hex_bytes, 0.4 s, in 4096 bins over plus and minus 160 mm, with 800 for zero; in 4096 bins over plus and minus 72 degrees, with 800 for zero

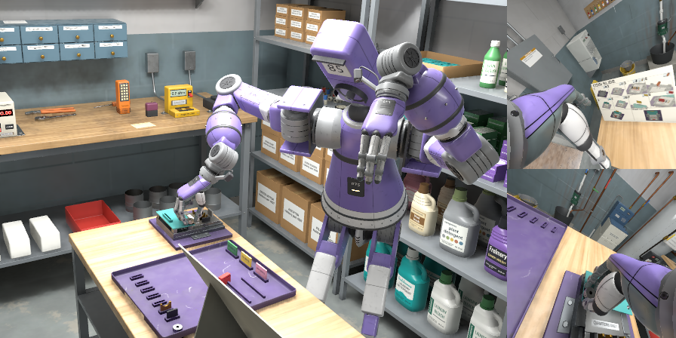R -165 763 1580, 0 100 0, -96 0 -28, 17, tips 16 30 124, 24 62 126, 6 62 126, -10 43 56. L 248 380 1057, 0 100 0, 39 0 92, 96, tips 15 12 123, 21 -106 124, 4 -106 125, -13 -107 122. Base. Camera 834, 1 35 94, 100 -4 0

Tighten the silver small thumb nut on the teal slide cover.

80080280C80180049AA827FE7AB8018018827F18098827EF7FF7FC83C800800800800800800000800800800800800800800800800800800800800800800
